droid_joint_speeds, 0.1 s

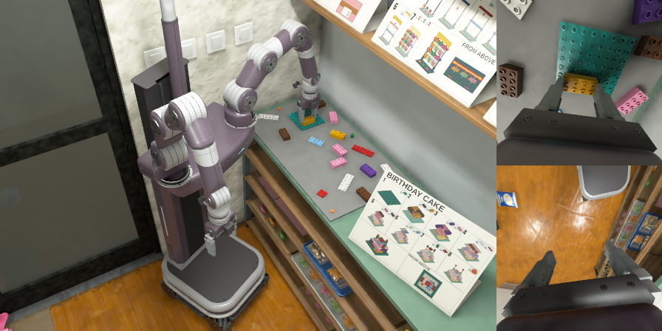R joints 14 14 23 126 0 17 -14, 325 -255 965, 0 0 -100, 0 100 0, 94. L joints 78 43 19 99 0 18 -103, 144 566 869, 0 1 -100, 42 91 1, 56. Torso joints 752. Base. Camera 977 -924 2231, -44 56 -70, 79 61 -2

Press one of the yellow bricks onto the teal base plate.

[0.00, 0.00, 0.00, 0.00, 0.00, 0.00, 0.00, 0.00, 0.00, 0.08, 0.02, -0.05, 0.00, -0.06, 0.00, 0.51, -0.001, 0.000, 0.000, 0.00]
